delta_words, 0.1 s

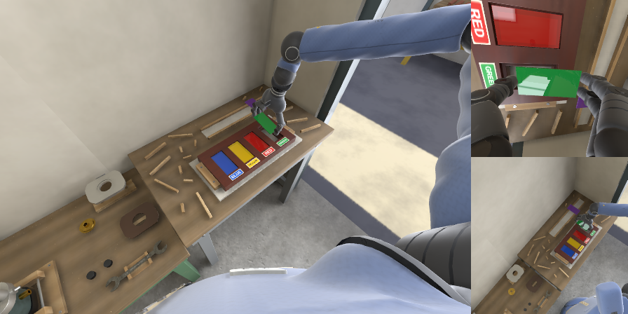R 141 653 693, -12 98 15, -62 -19 76, 114, tips 0 -71 177, 15 65 178, -15 65 178. Base. Head -13 53. Camera 743, 0 80 60, 100 0 0

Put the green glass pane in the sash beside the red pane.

R right 1 down 8 near 1 tipaway 0 close 15t500508501i500494501m500493501 B500500500 E500499
